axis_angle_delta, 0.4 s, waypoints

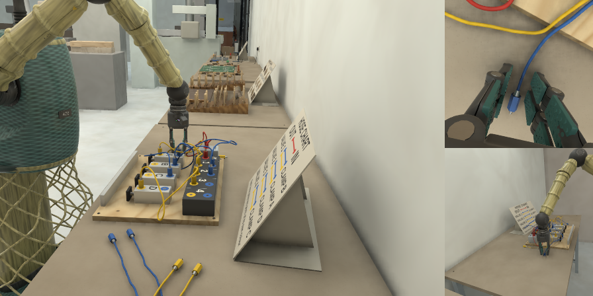R 553 216 20, 3 -5 -100, -88 -47 0, 30. Base. Camera 1202 -1001 501, -33 88 -33, 93 36 3

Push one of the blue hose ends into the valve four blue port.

position: 0.0 0.0 -0.1; rotation: 0.10 0.20 0.97 0.3; gripper: 0.5
base: 0.0 0.0 0.0
